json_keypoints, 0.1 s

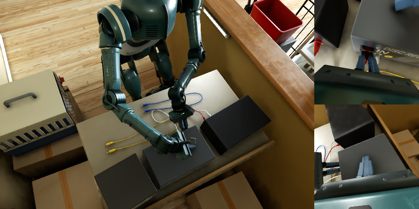R 628 -182 861, 26 67 -69, 94 -35 1, 0. L 529 -128 785, 63 -9 -77, -14 -99 0, 11. Base. Camera 744 -549 1834, -35 33 -88, 60 80 6
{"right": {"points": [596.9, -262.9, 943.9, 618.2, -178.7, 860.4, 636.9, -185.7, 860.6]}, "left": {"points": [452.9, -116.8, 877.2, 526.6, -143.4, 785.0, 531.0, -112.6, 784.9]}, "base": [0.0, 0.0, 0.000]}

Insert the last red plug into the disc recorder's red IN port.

{"right": {"points": [595.8, -262.6, 935.6, 616.0, -179.8, 850.5, 634.7, -186.8, 850.5]}, "left": {"points": [448.5, -117.2, 877.6, 522.5, -138.3, 785.0, 525.4, -118.5, 784.9]}}
